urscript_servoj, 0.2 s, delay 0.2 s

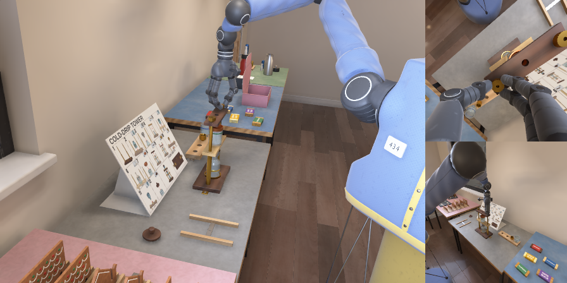R joints 32 130 -35 126 -73 29 100, 339 -691 307, 0 0 -100, 99 13 0, 14, tips 0 -19 176, 15 19 178, -15 18 178. Torso joints 555. Base. Camera 1035 494 744, -45 -80 -40, -88 47 6
servoj([0.5624, 2.2760, -0.6043, 2.2023, -1.2676, 0.5034, 1.7510])
rq_move(231)
set_thumb([0.000, -0.019, 0.176])
set_index([0.015, 0.019, 0.178])
set_middle([-0.015, 0.018, 0.178])
set_torso([0.555])
set_base([0.000, 0.000, 0.0000])

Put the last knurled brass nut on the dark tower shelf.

servoj([0.5634, 2.2770, -0.6045, 2.2054, -1.2644, 0.5075, 2.5141])
rq_move(254)
set_thumb([0.000, -0.015, 0.175])
set_index([0.015, 0.016, 0.176])
set_middle([-0.015, 0.013, 0.177])
set_base([0.000, 0.000, 0.0004])
